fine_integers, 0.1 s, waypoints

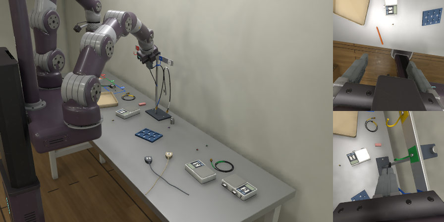R 560 222 309, 37 44 -82, 91 -2 41, 1. L 315 321 375, 0 0 -100, 0 -100 0, 94. Base. Camera -267 -1168 819, 51 75 -43, 84 -55 3
55975,22201,30922,-20161,-21830,-9393,130,31509,32132,37488,31401,-2,-27,9400,0,0,0

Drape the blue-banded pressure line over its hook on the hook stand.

55086,22304,28722,-20157,-21822,-9392,1130,31543,32116,37484,31409,0,-12,9400,0,2,1
